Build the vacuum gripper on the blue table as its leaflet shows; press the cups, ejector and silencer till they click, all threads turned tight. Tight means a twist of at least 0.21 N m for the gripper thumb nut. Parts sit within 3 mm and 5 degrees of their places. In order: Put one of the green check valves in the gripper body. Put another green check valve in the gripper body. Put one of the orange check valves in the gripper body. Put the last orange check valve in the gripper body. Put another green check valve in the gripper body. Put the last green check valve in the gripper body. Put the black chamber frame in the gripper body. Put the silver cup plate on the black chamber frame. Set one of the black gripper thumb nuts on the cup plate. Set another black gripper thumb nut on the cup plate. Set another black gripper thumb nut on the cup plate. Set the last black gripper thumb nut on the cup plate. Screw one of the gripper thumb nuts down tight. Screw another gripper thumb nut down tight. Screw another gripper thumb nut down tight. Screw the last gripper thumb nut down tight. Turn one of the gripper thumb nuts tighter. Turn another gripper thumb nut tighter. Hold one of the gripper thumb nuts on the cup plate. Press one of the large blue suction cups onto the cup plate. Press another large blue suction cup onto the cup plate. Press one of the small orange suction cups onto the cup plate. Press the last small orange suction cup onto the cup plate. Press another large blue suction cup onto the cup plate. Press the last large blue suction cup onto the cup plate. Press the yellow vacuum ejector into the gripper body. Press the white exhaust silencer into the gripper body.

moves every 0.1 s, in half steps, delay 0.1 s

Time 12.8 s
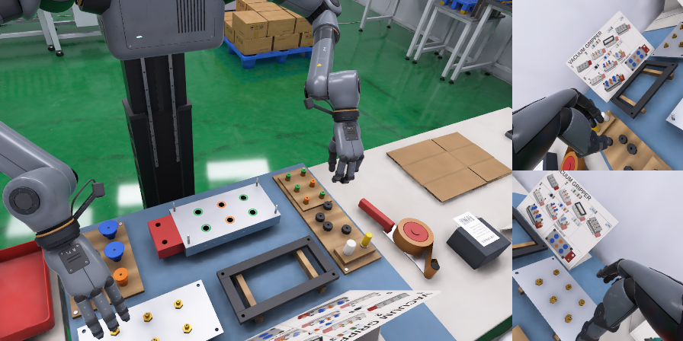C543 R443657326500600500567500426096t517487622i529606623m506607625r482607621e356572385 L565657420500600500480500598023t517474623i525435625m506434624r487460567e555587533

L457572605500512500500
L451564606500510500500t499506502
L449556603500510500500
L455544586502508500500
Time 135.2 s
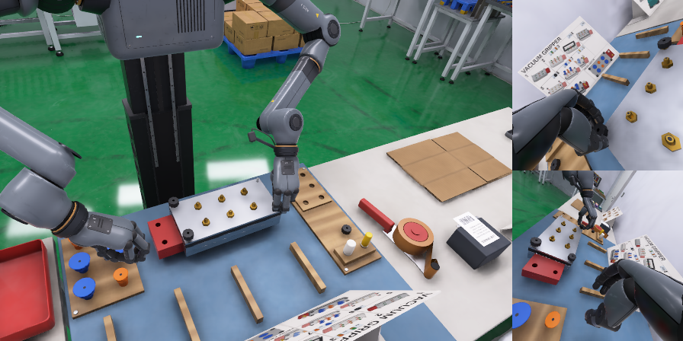C543 R445659349500600500599500513038t517519623i526574625m506575624r487540567e358563383 L531679409500600500487500599022t516475625i525437624m506437624r487458557e559599512

Lt500505499i501494500m500494500r500500501
Lt501508499i501488500m500490500r500501505
Lt501505499i501491500r500501505
Lr500501506
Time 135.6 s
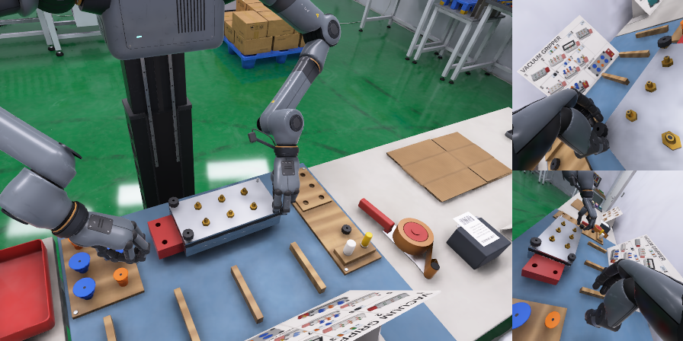C543 R445659350500600500599500513038t517519623i526574625m506575624r487540567e358563383 L531679409500600500487500599036t516481624i526428624m506429624r487459560e559599512

Lr500500505
Lt500499500r500500504
hold
hold
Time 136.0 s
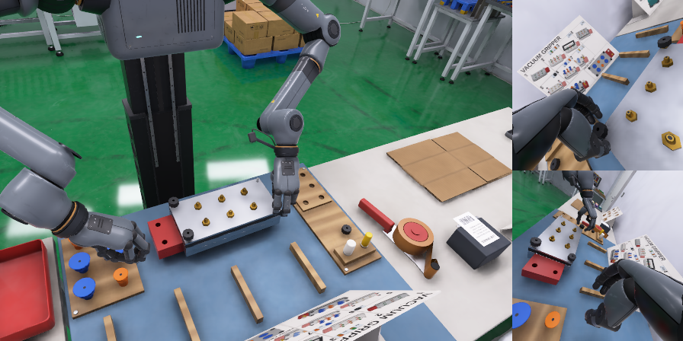C543 R445659350500600500599500513038t517519623i526574625m506575624r487540567e358563383 L531679409500600500487500599040t517482624i526425624m506426624r487460566e559599512

R503500505500490500500 L500484500
R508500510500476500500 L502468499
R518500519500454500500 L517462498500506500500
R527500527500434502500 L537466498500512500500
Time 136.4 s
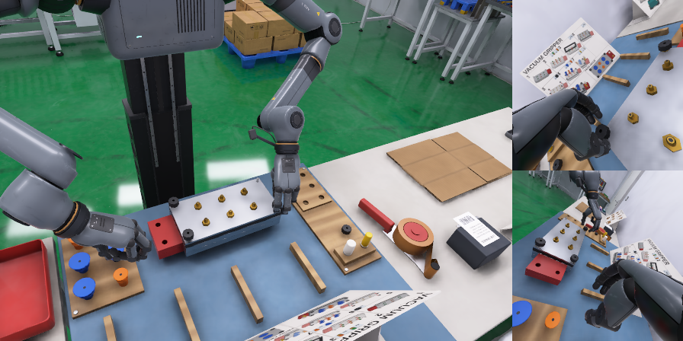C543 R446659351500600500597500525038t517519623i526574625m506575624r487540567e360566381 L531675409500600500488500599039t517481624i526425624m506426624r487460566e561596512

R534500532500422502500e555530468 L575478495500524500500
R535500535502418500500e563528465 L606492494502534500500
R532500530502424500500 L612498493502534500500
R527500527500434502500 L600498492500532500500
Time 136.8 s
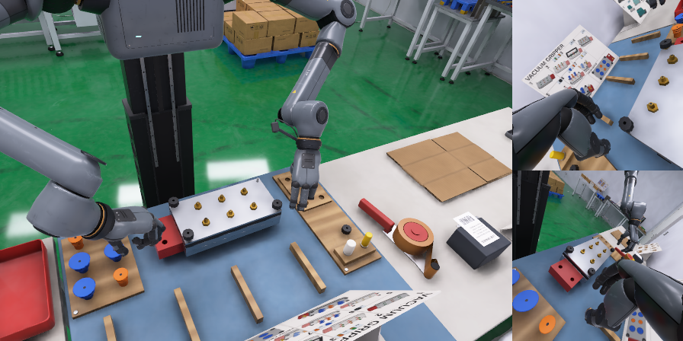C543 R453659358500600500568499574038t517519623i526574625m506575624r487540567e372572375 L549671408500600501508499600039t517481624i526425624m506426624r487460566e570579507

R521498523500442502500 L586498493500528500500
R514500518500456500500 L567498495498520500500
R509500512500472500500 L544502498500512500500e513450454
R508500510500478500500e522500493 L535506500502510500500e509458451
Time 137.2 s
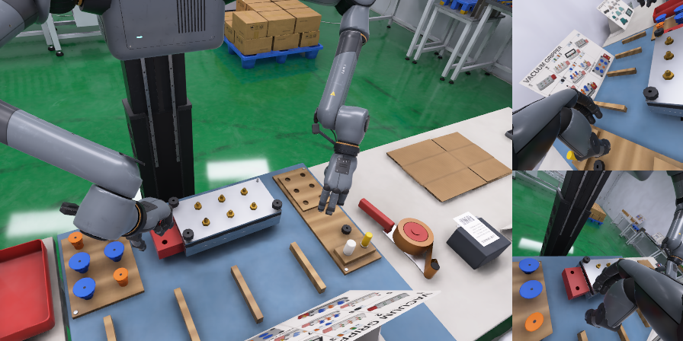C543 R457659362500600500536500593038t517519623i526574625m506575624r487540567e380576372 L565671406500600500525500597039t517481624i526425624m506426624r487460566e574565497

R508498510500478500500 L537504498500510498500
R508500508500478502500 L535506498500510498500
R510502511500478502500 L533506497502510500500
R510500511500478500500 L531504497502512500500
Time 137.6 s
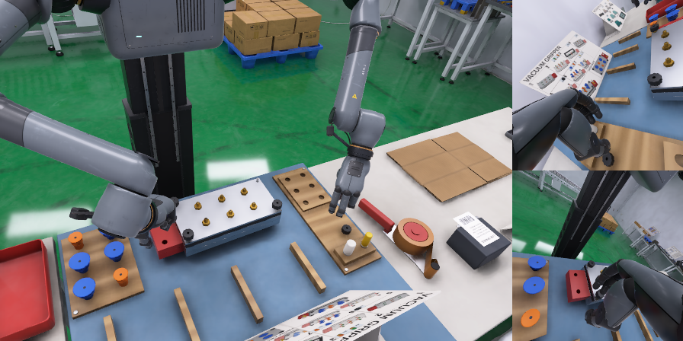C543 R459659364500600500520500598038t517519623i526574625m506575624r487540567e385576370 L573672406501600500532500595039t517481624i526425624m506426624r487460566e575562491

R513500515500466500500 L541518499502514500500
R523500526500440500500 L563544496500520500500
R534500532500420500500e576506489 L564566496500520500500
R537500535500414502500 L539574499500512502500
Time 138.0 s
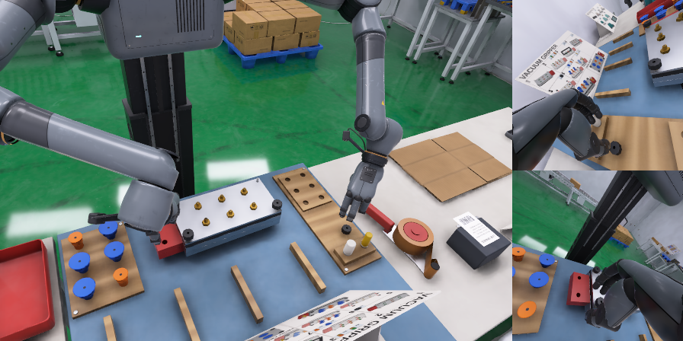C543 R463659369500600500485500599038t517519623i526574625m506575624r487540567e396578369 L583678405500600500543500590039t517481624i526425624m506426624r487460566e573576488

R537500535498412501500 L516562500
R534502539498412500500 L502536500500502498500
R528508537500418500500 L498512500
R523526532500430500500e563510511 L498504501
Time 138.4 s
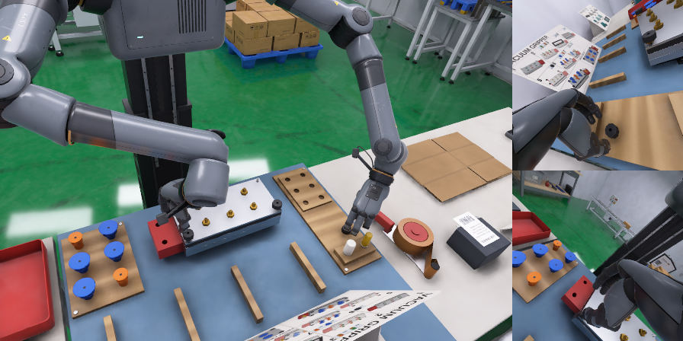C543 R471660376500600500428500569038t517519623i526574625m506575624r487540567e412580369 L587690405499600500547500588039t517481624i526425624m506426624r487460566e570584484

R521540523500446500500e555512513
R515550514498466500500
R509546506498482500500
R501530502
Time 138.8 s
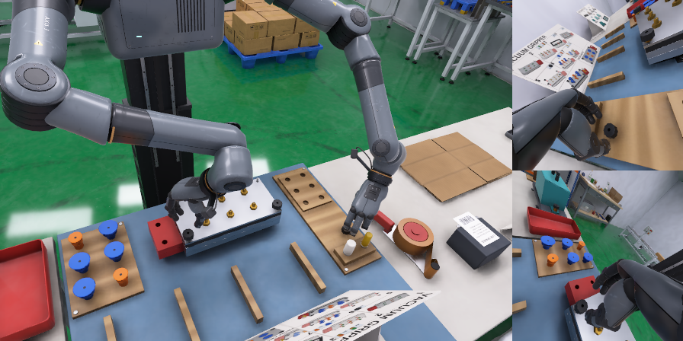C543 R475669381500600500408500540038t517519623i526574625m506575624r487540567e421583372 L587690405500600500547500588039t517481624i526425624m506426624r487460566e570584484

R498514500
hold
L500500500
hold
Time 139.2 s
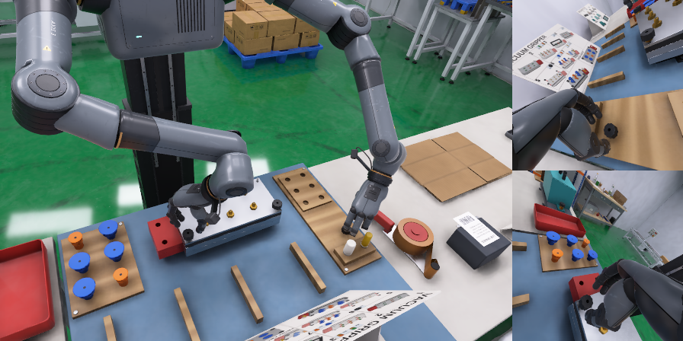C543 R475672381500600500408500539038t517519623i526574625m506575624r487540567e421584373 L587690405500600500547500588039t517481624i526425624m506426624r487460566e570584484

hold
R500500500
hold
hold
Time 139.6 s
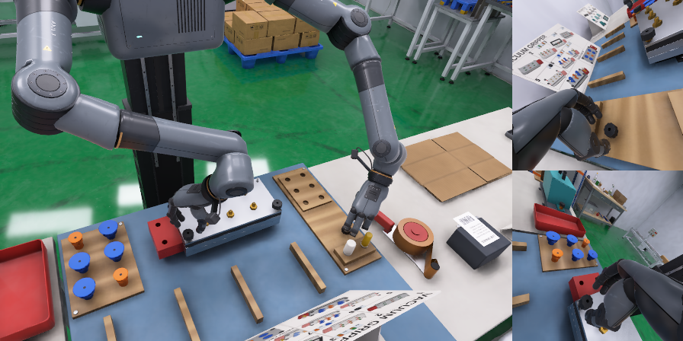C543 R475672381500600500408500539038t517519623i526574625m506575624r487540567e421584373 L587690405500600500547500588039t517481624i526425624m506426624r487460566e570584484

R500500502 L493514503
L487528503
L485534505e491516494
L488530506t500497500i500502500m500502500e494514492
